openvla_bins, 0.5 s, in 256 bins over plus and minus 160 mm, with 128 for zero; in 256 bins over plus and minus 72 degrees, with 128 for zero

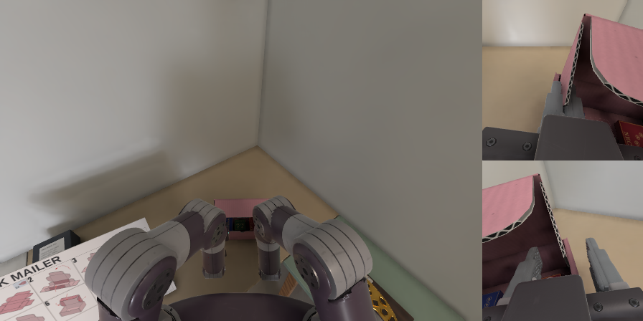R 110 211 815, 8 -62 78, 100 10 -2, 60. L -100 213 813, -7 -54 84, 100 -9 2, 6. Base. Camera 825, 0 -72 -69

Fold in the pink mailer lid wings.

140 147 104 127 108 107 164 128 128 128 128 128 128 0 128 128 128
